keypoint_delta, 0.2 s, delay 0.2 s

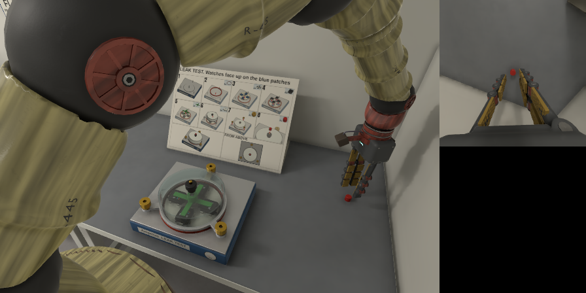R 360 554 522, -1 100 0, -10 0 99, 32. Base. Camera 1393, -2 61 79, 100 3 0

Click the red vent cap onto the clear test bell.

R499500502
